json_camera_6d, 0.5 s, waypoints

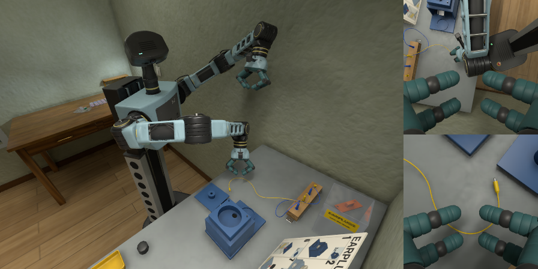R 178 193 860, 0 100 9, -99 -1 17, 18, tips 19 -17 109, 19 17 109, -19 16 109, -19 -17 109. L 197 -178 754, -20 95 25, -76 -31 57, 22, tips 19 19 109, 19 -19 109, -19 -19 109, -19 19 109. Base. Camera 697, -8 -83 -55
{"right": {"position": [0.178, 0.193, 0.860], "rotation": [-0.172, 0.085, -0.981, -0.985, -0.015, 0.171], "gripper": 0.018, "thumb": [0.019, -0.017, 0.109], "index": [0.019, 0.017, 0.109], "middle": [-0.019, 0.016, 0.109], "ring": [-0.019, -0.017, 0.109]}, "left": {"position": [0.197, -0.178, 0.754], "rotation": [-0.618, 0.071, -0.783, -0.760, -0.310, 0.572], "gripper": 0.022, "thumb": [0.019, 0.019, 0.109], "index": [0.019, -0.019, 0.109], "middle": [-0.019, -0.019, 0.109], "ring": [-0.019, 0.019, 0.109]}, "base": [0.000, 0.000, 0.000]}

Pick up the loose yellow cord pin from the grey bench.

{"right": {"position": [0.133, 0.178, 0.838], "rotation": [-0.271, 0.081, -0.959, -0.960, -0.088, 0.264], "gripper": 0.020, "thumb": [0.019, -0.018, 0.109], "index": [0.019, 0.018, 0.109], "middle": [-0.019, 0.018, 0.109], "ring": [-0.019, -0.018, 0.109]}, "left": {"position": [0.197, -0.178, 0.754], "rotation": [-0.618, 0.072, -0.783, -0.760, -0.310, 0.572], "gripper": 0.022, "thumb": [0.019, 0.019, 0.109], "index": [0.019, -0.019, 0.109], "middle": [-0.019, -0.020, 0.109], "ring": [-0.019, 0.020, 0.109]}, "base": [0.000, 0.000, 0.000]}
